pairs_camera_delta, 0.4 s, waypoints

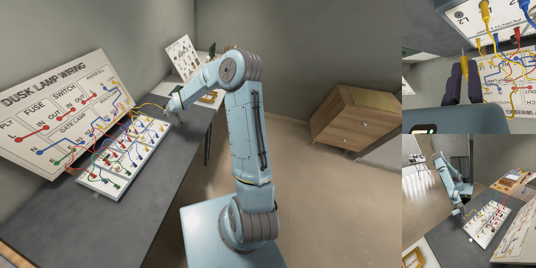R -197 -107 798, -56 20 80, -54 65 -54, 12. Base. Camera 677, 0 -65 -76

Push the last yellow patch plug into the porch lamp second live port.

position x=-12 y=+19 z=+45 rotation rx=+3.9 ry=-13.9 rz=-3.4 grip=-12 | base forward=+0 left=+0 turn_left=+0.0
